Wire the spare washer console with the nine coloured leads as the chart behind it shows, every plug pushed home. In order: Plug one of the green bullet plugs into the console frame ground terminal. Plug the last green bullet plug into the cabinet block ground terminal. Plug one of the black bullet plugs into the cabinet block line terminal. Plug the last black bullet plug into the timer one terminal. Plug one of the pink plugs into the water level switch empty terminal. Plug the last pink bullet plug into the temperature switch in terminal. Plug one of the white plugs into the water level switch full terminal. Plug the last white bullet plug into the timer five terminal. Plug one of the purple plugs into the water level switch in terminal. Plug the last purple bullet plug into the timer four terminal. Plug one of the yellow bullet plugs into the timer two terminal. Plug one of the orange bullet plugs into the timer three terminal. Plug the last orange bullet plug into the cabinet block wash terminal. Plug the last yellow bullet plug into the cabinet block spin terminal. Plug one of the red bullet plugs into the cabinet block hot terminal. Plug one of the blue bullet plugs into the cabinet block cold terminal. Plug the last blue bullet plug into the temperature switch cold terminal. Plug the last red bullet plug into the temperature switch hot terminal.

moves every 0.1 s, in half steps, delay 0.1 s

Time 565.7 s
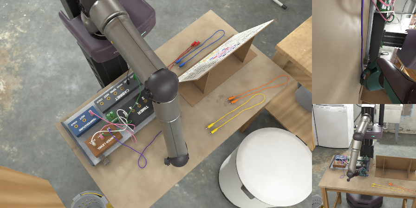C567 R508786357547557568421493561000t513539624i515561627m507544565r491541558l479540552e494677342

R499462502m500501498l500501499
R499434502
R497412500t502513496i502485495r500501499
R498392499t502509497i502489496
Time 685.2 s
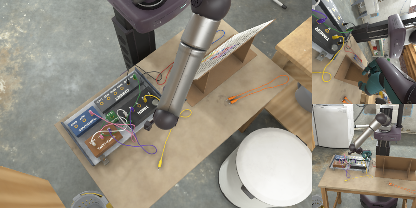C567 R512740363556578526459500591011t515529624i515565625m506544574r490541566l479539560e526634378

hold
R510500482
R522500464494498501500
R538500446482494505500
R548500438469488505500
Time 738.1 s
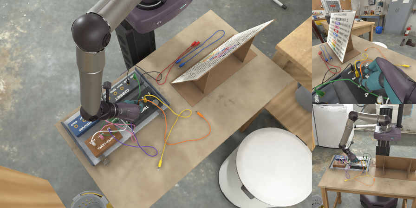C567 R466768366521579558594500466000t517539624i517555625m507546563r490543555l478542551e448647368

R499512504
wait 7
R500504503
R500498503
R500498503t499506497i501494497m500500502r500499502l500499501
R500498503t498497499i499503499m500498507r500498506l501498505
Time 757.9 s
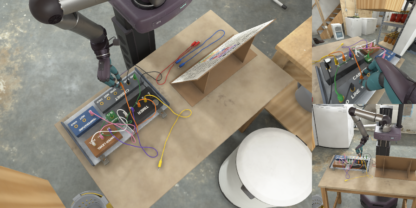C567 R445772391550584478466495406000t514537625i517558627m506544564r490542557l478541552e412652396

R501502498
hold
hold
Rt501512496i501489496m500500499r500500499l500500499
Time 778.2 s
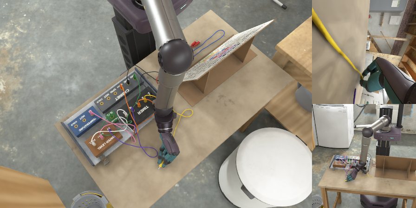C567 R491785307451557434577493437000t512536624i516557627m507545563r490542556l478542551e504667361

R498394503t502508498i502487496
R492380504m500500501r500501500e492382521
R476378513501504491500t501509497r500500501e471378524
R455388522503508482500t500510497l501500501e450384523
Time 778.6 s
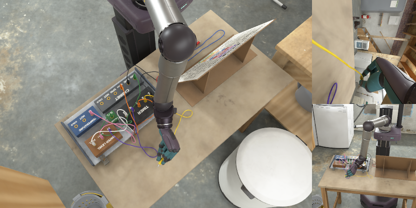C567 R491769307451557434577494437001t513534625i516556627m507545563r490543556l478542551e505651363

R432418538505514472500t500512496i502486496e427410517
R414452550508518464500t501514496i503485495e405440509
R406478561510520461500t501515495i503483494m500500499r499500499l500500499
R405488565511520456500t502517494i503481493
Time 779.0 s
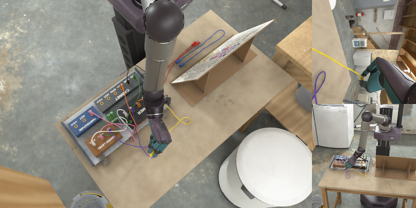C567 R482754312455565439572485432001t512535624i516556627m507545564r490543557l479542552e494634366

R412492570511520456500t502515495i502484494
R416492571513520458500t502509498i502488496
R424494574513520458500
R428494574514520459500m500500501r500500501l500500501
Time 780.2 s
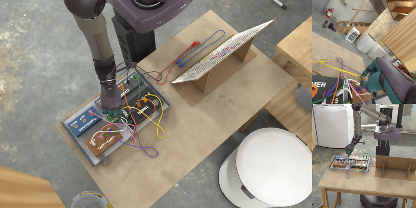C567 R448752349500595468522469408001t510534625i516556627m507545564r490543557l478542552e448625378

R465498574516524460500
R468498573516524460500
R471498573516524460500
R474498572514524459500
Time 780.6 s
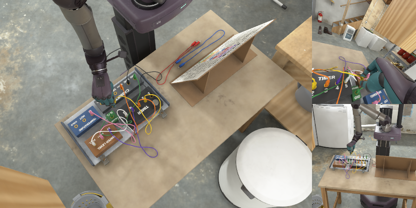C567 R443751362518595476502475403001t510534624i516556627m507545564r490543557l478542552e438624385

R478498570514524459500
R479500568515524462500
R482502563515524462500
R485508560515524462500e454518534
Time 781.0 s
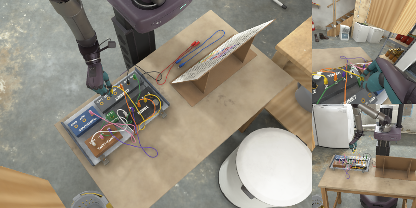C567 R439751374537591480484485403001t510534624i516556627m507545564r490543557l478542552e429625392

R488526555511522466500
R491546548510516472500
R495566531507510483500
R499576516
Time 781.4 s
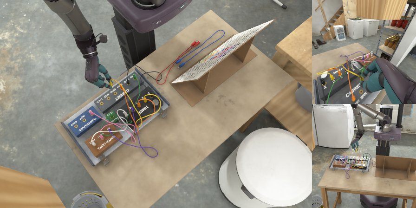C567 R437754383552583480469496405001t510534624i516556627m507545564r490543557l478542552e421631396

R501572506
R503558502
R502536501
hold
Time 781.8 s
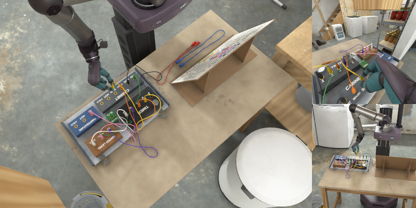C567 R437766385555581481467500406001t510534624i516556627m507545564r490543557l478542552e415643395

hold
hold
R502500501
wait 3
R503500500
hold
hold
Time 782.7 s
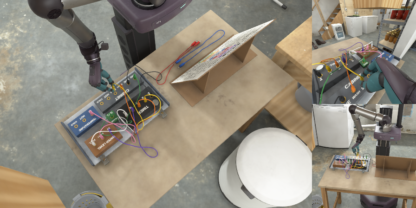C567 R437768385555581481467499406001t510534624i516556627m507545564r490543557l478542552e414646395

R504500498506502499500
R505502493514502498500
R506502492520502497500
R507502490522500496500
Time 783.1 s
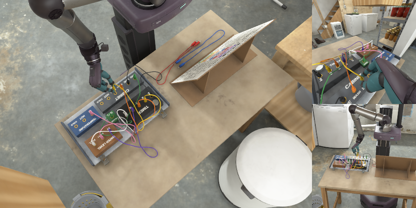C567 R438769384555582484467504406001t510534624i516556627m507545564r490543557l478542552e416645394

R509504491522500496500
R506504492521500495500
R505502493
R501500498508500499500
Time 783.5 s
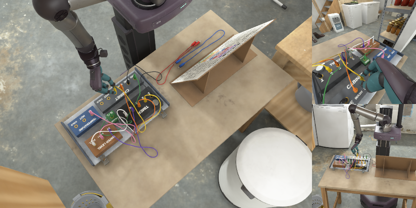C567 R439770383558582494467516407001t510534624i516556627m507545564r490543557l478542552e421641390

hold
hold
hold
R502502501t503509498i502489497m500500501l501500500
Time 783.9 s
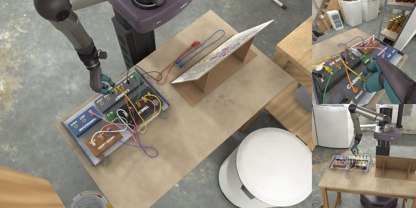C567 R439770383558581496467519408001t510534624i516556627m507545564r490543557l478542552e422640388

Ri502490497r500500501l501499501
R502504501t503508498m500499502r500499501
R502504501t503508498i501492497r500499502l501499501
Rm500499502l501500501
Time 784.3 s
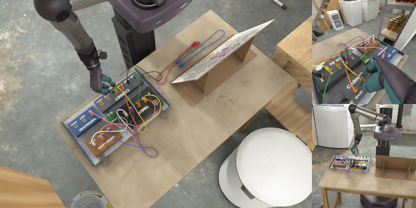C567 R439770383558581496467519408002t511532625i517553626m507544565r490542558l478541553e422641388

Rt503509498m500500502r500500502
Rl500500501
hold
hold
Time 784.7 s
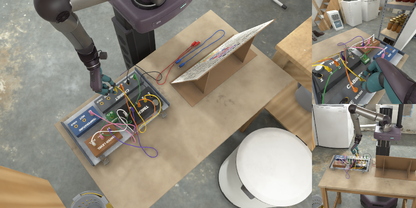C567 R439770383558581496467519408002t512531625i517553626m507544567r490542560l478540554e422641388

R502500501
R502502501
hold
hold
hold
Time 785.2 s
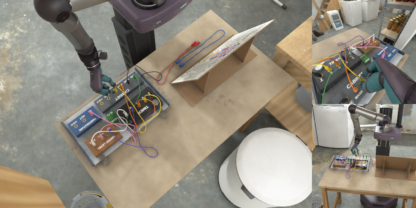C567 R439771383558581496467519408002t512531625i517553626m507544568r490542560l478540554e422642388

R502502501
R502504501
hold
hold
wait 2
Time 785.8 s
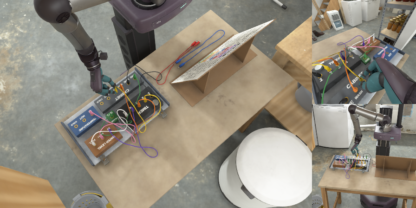C567 R439771383558581496467519408002t512531625i517552626m507544568r490542560l478540554e422642388

R502502501
hold
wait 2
R502496501t502512497i501494498
R502492501t502513497m500500499r500500499
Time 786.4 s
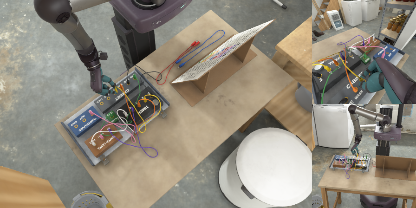C567 R439772383558581496467519408003t512531625i517552626m507544568r490542560l478540554e422642388

Ri501493498l501500499
Rt503511497i501495498
Rt503510498l501500500
Rm500500501r500500501
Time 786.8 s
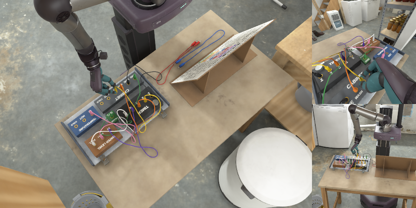C567 R439771383558581496467519408002t511532625i517553626m507544567r490542559l479540554e422641388

Rl500500501
hold
R499500502
R495500504
R492500504
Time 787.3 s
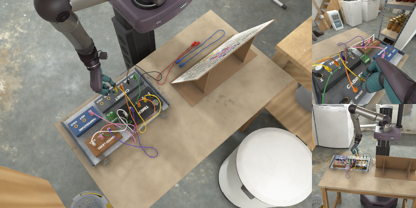C567 R439771383558581496467519408003t512531625i517552626m507544568r490542560l478540555e422641388

R491500506
R492500504
R495500504
hold
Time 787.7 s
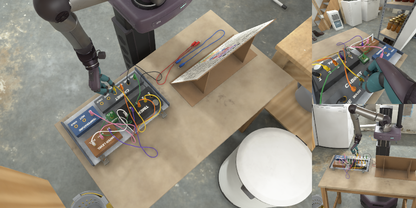C567 R437771384558581496467519408003t512531625i517552626m507544568r490542560l478540555e421642389

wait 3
R500500500
R499500502
hold
R499500502
hold
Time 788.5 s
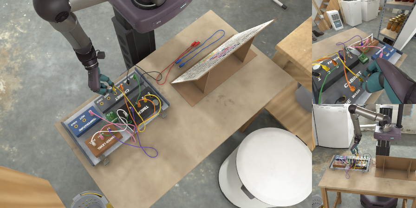C567 R436771384558581496467519408003t512531625i517552626m507544568r490542560l478540555e421642389

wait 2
R502500501
R502502501
R502504501
hold
R502502501
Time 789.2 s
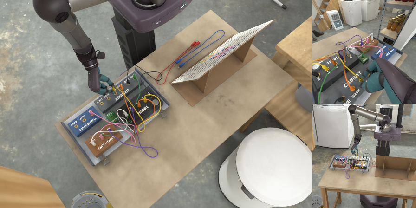C567 R436772384558581496467519408003t512530625i517552626m507544568r490542560l478540555e421642389

hold
hold
R502498501
R502496501t502512497
R502494504t502513496i500494498m500500499r500500499l501500499
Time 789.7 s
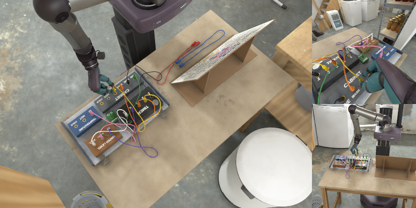C567 R436772384558581496467519408003t512530625i517552626m507544568r490542560l478540555e421643389

Rt503511498i500496499
R502498504
Rt503510498m500500501r500500501l500500501
Ri501493498
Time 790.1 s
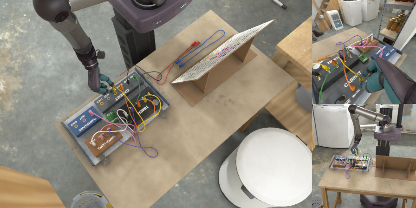C567 R436771384558582496467519408002t512532625i516554626m507544567r490542559l479540554e421642389

hold
R502498501
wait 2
R502500501
R502502501
R502504501
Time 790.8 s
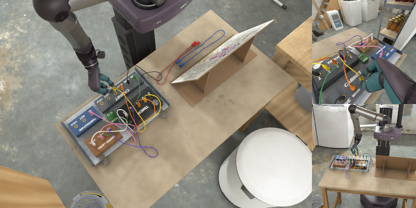C567 R437771384558581496467519408002t513532625i516554626m507544568r490542560l478540555e421642389

R502504501
hold
hold
hold
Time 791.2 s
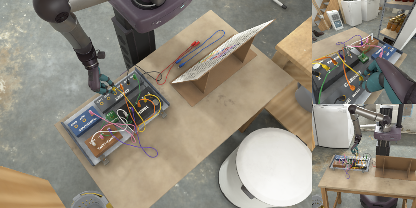C567 R437771384558581496467519408002t513532625i516554626m507544568r490542560l478540555e421643389

R502498501t500510497i501492497
R502496501t500511497i501491497m500500499r500500499l500500499
R503494500494502501500t500512497i502490497m500500498r500500498
R504494498490502503500t501508498i501491498
R504496498487502505500t502507498m499500500r500500499
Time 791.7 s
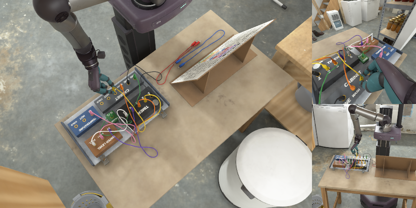C567 R437771384558582495467518408001t512534625i516555627m507544567r490542560l478540554e421642389

R504498498487500505500m500500501r500500501
Ri501493498l501500501
hold
hold
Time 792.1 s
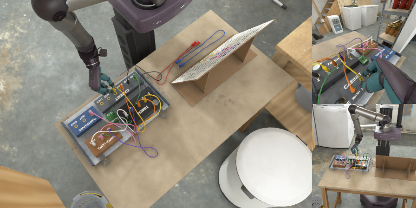C567 R437771384556582489466511407002t512532625i516553626m506544567r490542560l478540554e419644391

hold
hold
R504498501
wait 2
R502500501
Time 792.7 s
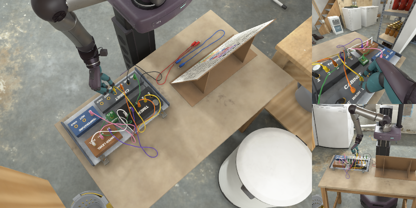C567 R437771383556582489466510407002t512532625i516553626m507544567r490542560l479540555e419644391

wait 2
R502500501
R502502501
hold
R502504501
R502502501
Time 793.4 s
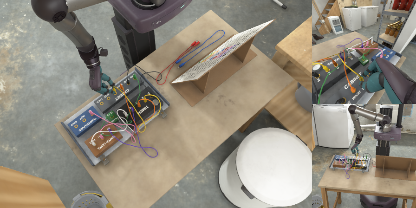C567 R437771383556582489466510407002t512532625i516553626m507544567r490542560l479540555e419644391

hold
hold
R502500501
hold
R502502501
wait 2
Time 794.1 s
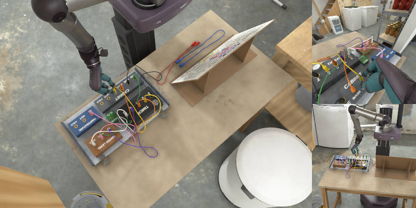C567 R437772384556582489466510407002t512532625i516553626m507544567r490542560l479540555e418645391

R500500500
hold
hold
hold
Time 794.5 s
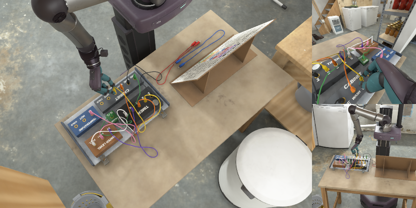C567 R437772383556582489466510407002t512532625i516553626m507544567r490542560l479540555e418645391

hold
R502502501
hold
hold
hold
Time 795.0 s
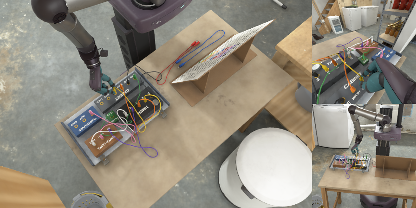C567 R437772383556582489466511407002t512532625i516553626m507544567r490542560l479540555e418645391

hold
hold
hold
R501502498
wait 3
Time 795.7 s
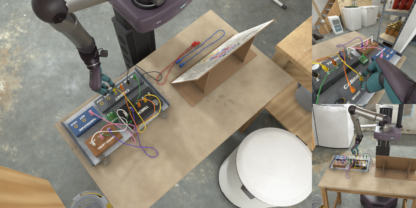C567 R437772383556582489466511407002t513532625i516553626m507544567r490542560l479540555e418645391

hold
Rt500511497i501492497
Rt500512497m500500499r500500499l500500499
Rt500513496i501491497r500500498l500501498
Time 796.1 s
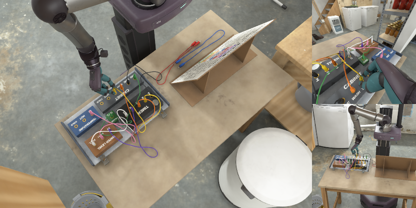C567 R437772383556582489466511407002t512531625i516553626m507544567r490542560l479540555e418645391

Rm500500498
Rm500501498r500501498l500501498
hold
Rt501519494i502489496
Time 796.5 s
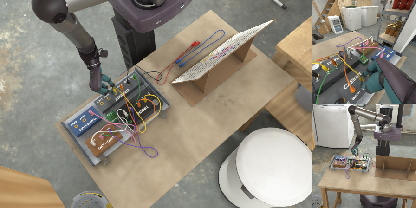C567 R437772383556582489466511407002t512531625i516552626m507545565r490542558l478541552e418645391

R504502501t501522493i502487495m500500499r500500499
Rt501520494l500500499
R501504498m500500499
R498504499t503520494m500500499r499501499
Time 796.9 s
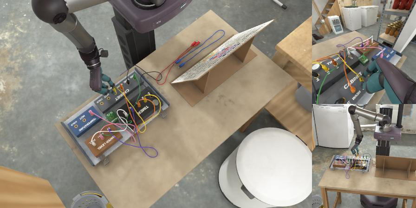C567 R437772383556582489466511407002t510531625i517551625m507545564r490542557l478541551e418645391

R497504500
R500502503
R502502504
R503504502
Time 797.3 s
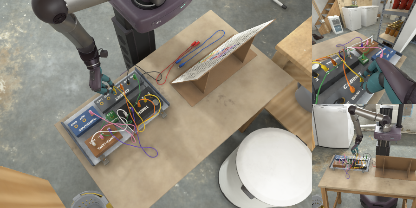C567 R437773383556582489466511407001t509531624i517550625m507545563r489543556l478541551e418646391

hold
R503502500
hold
hold
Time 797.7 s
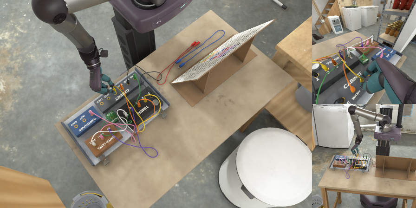C567 R437773383556582489466510407001t508531624i517550625m507545563r489543556l478541551e418646391

hold
R503504500
Rt506521494i502490496
hold
R501504498
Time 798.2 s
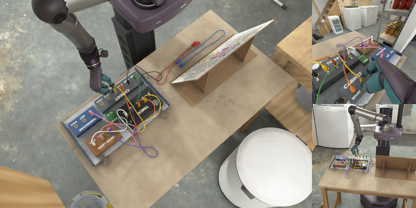C567 R437773383556582489466511407001t508531624i517550625m507545563r489543556l478541551e418646391

R500504500
R499504502
R500504503
R503504502
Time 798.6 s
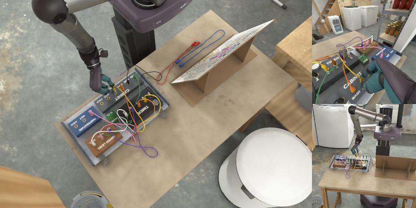C567 R437773383556582489466511407001t508532624i518550625m507545563r489543556l478541551e418646391

Rt507521494
R503504500
hold
hold
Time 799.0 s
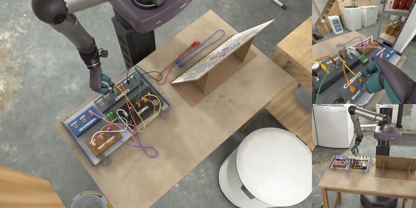C567 R437773384556582489466510407001t508532624i518550625m507545563r489543556l478541551e418646391

hold
R501504498
R502502497
R501502496
R502502494
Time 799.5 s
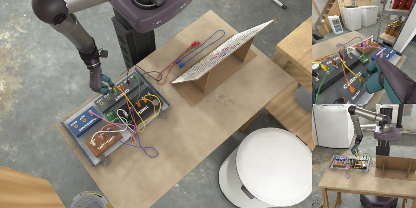C567 R437773383556582489466511407001t509531625i518550625m507545563r489543556l478541551e418646391

Rt508522494i501491497
hold
hold
hold
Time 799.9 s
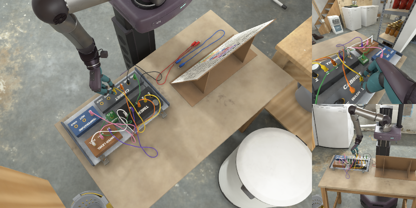C567 R437773383556582489466511407001t511533625i517553626m507545563r489543556l478541551e418646390

R501502498
hold
hold
R502502501
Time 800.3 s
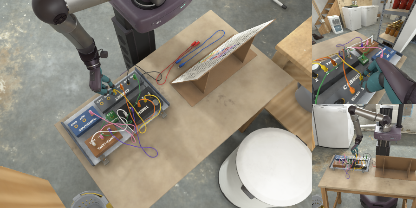C567 R437773383556582489466511407001t512534625i517554626m507545563r489543556l478541551e418646390

R502504501
hold
Rt504519494i502486495
hold
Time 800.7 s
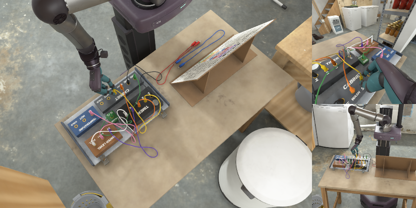C567 R437773383556582489466511407000t512534625i517554626m507545563r489543556l478541551e418646390

hold
hold
R502502501
hold
